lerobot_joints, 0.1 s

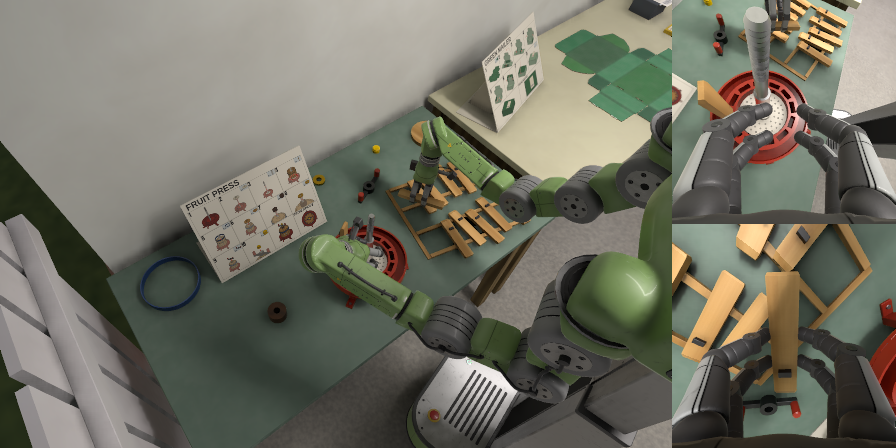R joints 10 29 1 68 141 129 19, 558 -246 46, -7 14 -99, -28 95 16, 25, tips 18 -20 146, 18 21 146, -18 21 146, -18 -20 146. L joints 8 -4 69 36 93 -136 60, 522 102 189, -6 -65 -75, -99 -7 14, 26, tips 18 21 147, 18 -21 147, -18 -21 147, -18 21 147. Torso joints 781. Base. Camera 201 627 1220, 36 -43 -83, -77 -63 0
{"right_j1.pos": 9.8, "right_j2.pos": 28.5, "right_j3.pos": 0.7, "right_j4.pos": 68.4, "right_j5.pos": 141.1, "right_j6.pos": 129.2, "right_j7.pos": 18.7, "right_grip.pos": 20, "right_thumb_x.pos": 18.4, "right_thumb_y.pos": -19.9, "right_thumb_z.pos": 146.3, "right_index_x.pos": 18.4, "right_index_y.pos": 20.9, "right_index_z.pos": 146.3, "right_middle_x.pos": -18.4, "right_middle_y.pos": 20.9, "right_middle_z.pos": 146.1, "right_ring_x.pos": -18.4, "right_ring_y.pos": -20.0, "right_ring_z.pos": 146.3, "left_j1.pos": 8.4, "left_j2.pos": -4.5, "left_j3.pos": 69.1, "left_j4.pos": 35.8, "left_j5.pos": 92.8, "left_j6.pos": -135.9, "left_j7.pos": 60.1, "left_grip.pos": 21, "left_thumb_x.pos": 18.1, "left_thumb_y.pos": 21.3, "left_thumb_z.pos": 146.8, "left_index_x.pos": 18.4, "left_index_y.pos": -20.9, "left_index_z.pos": 146.7, "left_middle_x.pos": -18.4, "left_middle_y.pos": -20.8, "left_middle_z.pos": 146.5, "left_ring_x.pos": -18.4, "left_ring_y.pos": 20.8, "left_ring_z.pos": 146.7, "t1.pos": 781.1, "forward.pos": 0.0, "left.pos": 0.0, "turn_left.pos": 0.0}

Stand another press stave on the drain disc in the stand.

{"right_j1.pos": 11.5, "right_j2.pos": 24.0, "right_j3.pos": 4.1, "right_j4.pos": 72.5, "right_j5.pos": 137.0, "right_j6.pos": 141.3, "right_j7.pos": -10.7, "right_grip.pos": 8, "right_thumb_x.pos": 18.4, "right_thumb_y.pos": -6.1, "right_thumb_z.pos": 141.0, "right_index_x.pos": 18.4, "right_index_y.pos": 0.9, "right_index_z.pos": 138.4, "right_middle_x.pos": -18.4, "right_middle_y.pos": 1.0, "right_middle_z.pos": 138.8, "right_ring_x.pos": -18.4, "right_ring_y.pos": -0.2, "right_ring_z.pos": 138.2, "left_j1.pos": 7.2, "left_j2.pos": -14.5, "left_j3.pos": 65.1, "left_j4.pos": 49.0, "left_j5.pos": 99.3, "left_j6.pos": -131.5, "left_j7.pos": 41.4, "left_grip.pos": 21, "left_thumb_x.pos": 18.0, "left_thumb_y.pos": 21.4, "left_thumb_z.pos": 146.8, "left_index_x.pos": 18.4, "left_index_y.pos": -21.5, "left_index_z.pos": 146.6, "left_middle_x.pos": -18.4, "left_middle_y.pos": -20.5, "left_middle_z.pos": 146.8, "left_ring_x.pos": -18.4, "left_ring_y.pos": 20.0, "left_ring_z.pos": 146.9, "t1.pos": 779.4, "forward.pos": 0.0, "left.pos": -0.1, "turn_left.pos": 0.0}
